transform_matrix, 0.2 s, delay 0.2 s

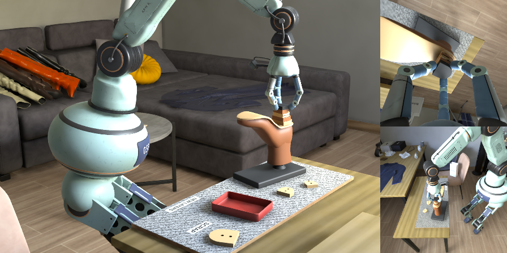R 482 -96 231, 0 0 -100, 70 72 -1, 34, tips 0 -25 147, 21 12 147, -23 13 147. Base. Camera 446 -1724 636, -14 95 -28, 99 14 -1
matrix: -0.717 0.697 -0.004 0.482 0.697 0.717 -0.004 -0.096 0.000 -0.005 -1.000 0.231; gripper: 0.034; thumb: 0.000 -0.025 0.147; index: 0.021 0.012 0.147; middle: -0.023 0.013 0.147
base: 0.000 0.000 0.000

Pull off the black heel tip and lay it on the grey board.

matrix: -0.717 0.697 -0.004 0.482 0.697 0.717 -0.004 -0.096 0.000 -0.006 -1.000 0.235; gripper: 0.014; thumb: 0.000 -0.003 0.136; index: -0.006 -0.003 0.131; middle: 0.005 -0.004 0.131
